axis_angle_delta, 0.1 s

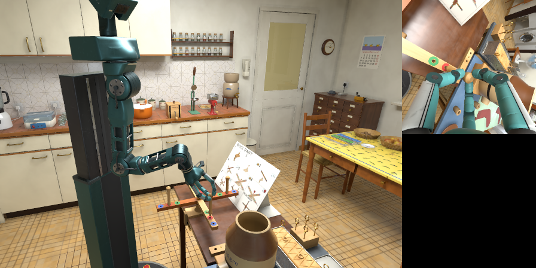R 392 139 986, 66 13 -74, 66 -58 48, 17, tips 0 -18 152, 13 8 152, -14 8 152. Base. Camera 785 -685 1599, -44 83 -34, 88 47 0

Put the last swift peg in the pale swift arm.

position: 0.0 0.0 -0.8; gripper: 0.2; thumb: 0.0 1.6 -0.8; index: -1.9 -1.1 -1.2; middle: 2.0 -1.2 -1.2
base: 0.0 0.0 0.0
